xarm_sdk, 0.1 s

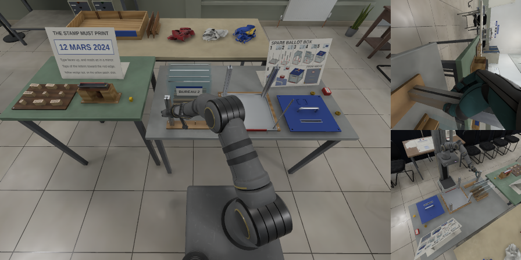R 591 300 115, 62 -2 -79, 3 100 0, 20, tips 14 22 104, 17 55 106, 3 55 105. Base. Head 0 56. Camera 11 159 819, 56 0 -83, 0 -100 0
arm.set_servo_cartesian([591.1, 299.8, 115.0, -179.8, 38.1, 178.5])
arm.set_gripper_position(212)
arm.move_thumb(13.8, 22.0, 104.2)
arm.move_index(16.7, 54.6, 105.8)
arm.move_middle(2.9, 54.7, 105.5)
base.move(0.0, 0.0, 0.0)
head.move(-0.1, 56.0)

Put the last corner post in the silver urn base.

arm.set_servo_cartesian([591.2, 300.8, 137.0, -180.0, 38.1, 178.4])
arm.set_gripper_position(55)
arm.move_thumb(16.9, 47.9, 94.4)
arm.move_index(16.5, 38.7, 100.6)
arm.move_middle(3.6, 45.8, 101.4)
base.move(-0.1, 0.1, 0.0)
